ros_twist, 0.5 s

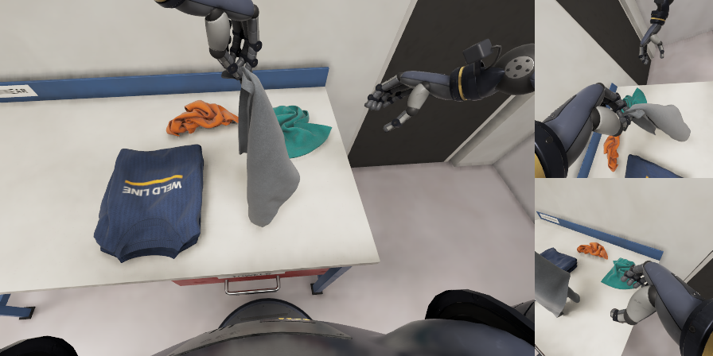R 506 -298 1133, -10 55 -83, 98 18 0, 60, tips 15 10 124, 21 84 125, 4 84 125, -13 85 122, -28 87 109. L 473 3 1284, 3 -4 -100, -60 80 -5, 1, tips 19 -42 122, 21 -60 126, 4 -56 124, -12 -53 122, -27 -55 110. Base. Head -6 57. Camera 120 -7 1516, 54 -5 -84, -10 -100 0

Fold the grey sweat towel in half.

right_twist: {linear: {x: 0.001, y: 0.000, z: 0.087}, angular: {x: 0.00, y: 0.00, z: 0.00}}
right_gripper: {position: 0.060}
right_thumb: {thumb_x: 0.000, thumb_y: 0.000, thumb_z: 0.000}
right_index: {index_x: 0.000, index_y: 0.000, index_z: 0.000}
right_middle: {middle_x: 0.000, middle_y: 0.000, middle_z: 0.000}
right_ring: {ring_x: 0.000, ring_y: 0.000, ring_z: 0.000}
right_little: {little_x: 0.000, little_y: 0.000, little_z: 0.000}
left_twist: {linear: {x: 0.000, y: -0.001, z: 0.087}, angular: {x: 0.00, y: 0.00, z: 0.00}}
left_gripper: {position: 0.000}
left_thumb: {thumb_x: 0.000, thumb_y: 0.000, thumb_z: 0.000}
left_index: {index_x: 0.000, index_y: 0.000, index_z: 0.000}
left_middle: {middle_x: 0.000, middle_y: 0.000, middle_z: 0.000}
left_ring: {ring_x: 0.000, ring_y: 0.000, ring_z: 0.000}
left_little: {little_x: 0.000, little_y: 0.000, little_z: 0.000}
cmd_vel: {linear: {x: 0.000, y: 0.000}, angular: {z: 0.000}}
head: {pan: 0.00, tilt: 0.00}
